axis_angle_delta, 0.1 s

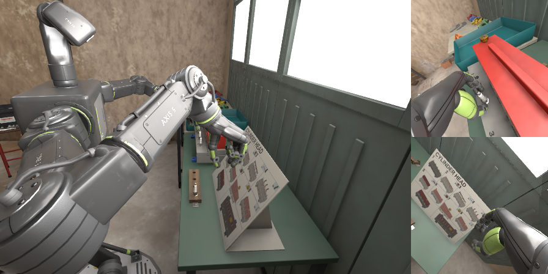R 412 -325 1136, -1 0 -100, 100 1 -1, 25, tips 15 27 124, 24 67 126, 6 67 125, -10 40 66, -21 39 60. L 580 412 924, 26 -7 -96, -26 -97 0, 30, tips 15 -25 124, 23 -69 125, 6 -70 125, -10 -40 66, -21 -39 60. Base. Camera 204 -732 1403, 32 86 -40, 94 -34 3

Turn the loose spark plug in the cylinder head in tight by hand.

right position: 0.1 -0.1 -0.1; rotation: -0.50 0.86 0.14 0.1; gripper: 2.5; thumb: 0.0 0.0 0.0; index: 0.0 0.0 0.0; middle: 0.0 0.1 0.0; ring: 0.0 0.0 0.0; little: 0.0 0.0 0.0
left position: 0.4 0.7 0.0; rotation: 0.89 0.40 0.20 0.1; gripper: 3.0; thumb: 0.0 0.1 0.0; index: 0.0 -0.1 0.0; middle: 0.0 0.0 0.0; ring: 0.0 0.0 0.0; little: 0.0 0.0 -0.1
base: 0.0 0.0 0.0
